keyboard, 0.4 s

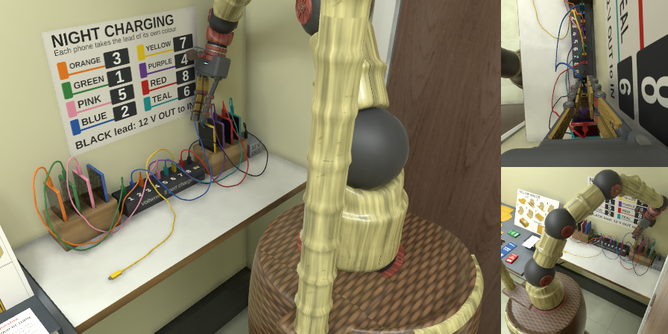R -143 507 1154, -25 94 -25, -72 -1 70, 12. Base. Camera 695, 0 51 86, 100 0 0

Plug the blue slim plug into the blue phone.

> a3 r14 s3 i7 l7 x6
